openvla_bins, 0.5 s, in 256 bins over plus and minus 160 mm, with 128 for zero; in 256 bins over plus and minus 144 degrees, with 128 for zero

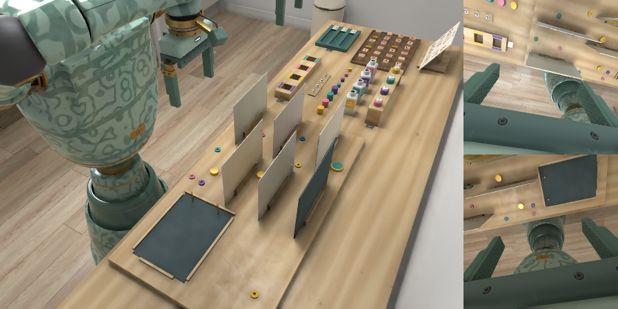R -80 -141 781, 3 73 69, -50 61 -62, 110. L 153 -377 1011, 3 73 69, -50 61 -62, 110. Base. Camera 813, -3 -73 -69

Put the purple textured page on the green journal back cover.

128 128 128 128 128 128 255 129 128 128 128 128 128 255 139 137 127
